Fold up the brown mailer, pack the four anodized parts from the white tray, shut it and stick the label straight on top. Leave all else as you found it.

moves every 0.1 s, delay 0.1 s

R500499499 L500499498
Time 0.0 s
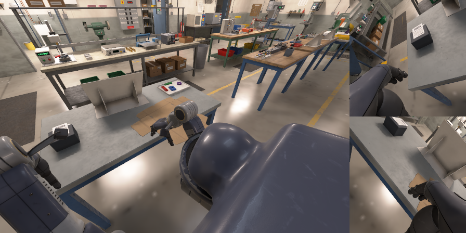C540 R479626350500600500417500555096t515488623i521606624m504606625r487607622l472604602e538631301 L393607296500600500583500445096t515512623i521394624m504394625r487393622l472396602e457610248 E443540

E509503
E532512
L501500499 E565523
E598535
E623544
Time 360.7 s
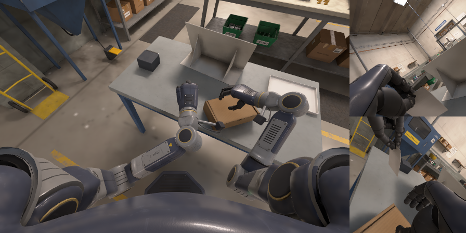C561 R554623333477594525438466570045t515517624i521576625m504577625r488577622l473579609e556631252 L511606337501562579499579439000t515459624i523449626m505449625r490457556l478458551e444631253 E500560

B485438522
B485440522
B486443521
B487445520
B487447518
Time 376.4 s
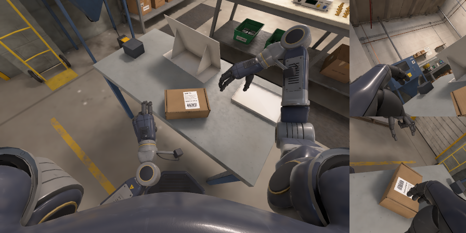C561 R560611343500600500400500505088t515495625i521598625m504598625r488599622l473599605e591601283 L470619315493559580517580443078t515500624i523406626m506407626r490460566l478461559e419620205 E500560

done
